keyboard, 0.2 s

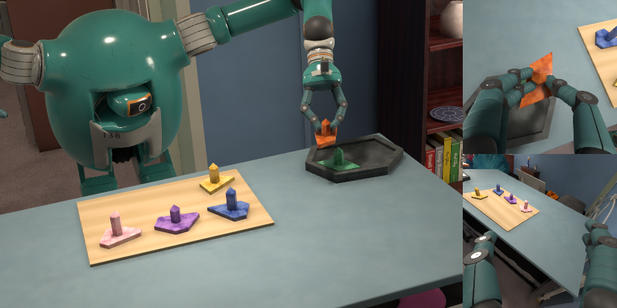R -637 573 1533, 68 31 -67, -60 -31 -74, 126, tips 0 -75 146, 12 74 147, -12 74 147. L 158 671 1546, -3 76 -64, -100 -1 3, 13, tips 0 15 146, 12 -17 147, -12 -13 146. Base. Camera 799, -4 43 90, 100 9 0

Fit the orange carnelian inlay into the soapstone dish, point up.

L> d41 f1 w8 e8 x13
